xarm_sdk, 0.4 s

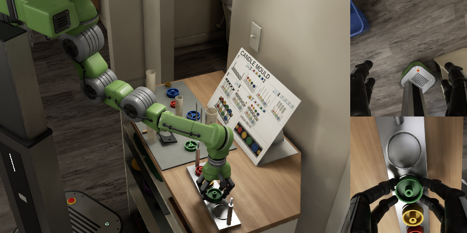R 116 -736 36, 1 -1 -100, -76 65 -1, 39, tips 19 -28 146, 18 28 146, -18 29 146, -18 -28 146. L 362 478 155, 0 0 -100, 61 -79 0, 126, tips 18 74 147, 18 -74 147, -18 -74 147, -18 74 147. Base. Camera -830 -1259 1200, 64 47 -61, 59 -80 0
right.set_servo_cartesian([116.5, -735.5, 36.0, -179.4, -0.2, -130.3])
right.set_gripper_position(265)
right.move_thumb(18.5, -27.6, 146.0)
right.move_index(18.4, 27.8, 145.9)
right.move_middle(-18.4, 28.5, 146.1)
right.move_ring(-18.4, -28.1, 146.1)
left.set_servo_cartesian([362.4, 477.7, 154.7, -179.9, 0.2, 37.7])
left.set_gripper_position(850)
left.move_thumb(18.4, 74.0, 146.6)
left.move_index(18.4, -74.1, 146.5)
left.move_middle(-18.4, -74.1, 146.5)
left.move_ring(-18.4, 74.1, 146.5)
base.move(0.0, 0.0, 0.0)

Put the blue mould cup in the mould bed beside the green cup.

right.set_servo_cartesian([116.5, -735.6, 35.9, -179.4, -0.2, -130.3])
right.set_gripper_position(385)
right.move_thumb(18.5, -36.6, 146.0)
right.move_index(18.4, 36.3, 146.0)
right.move_middle(-18.4, 37.5, 146.1)
right.move_ring(-18.4, -37.1, 146.1)
left.set_servo_cartesian([362.4, 477.6, 154.8, -179.9, 0.2, 37.7])
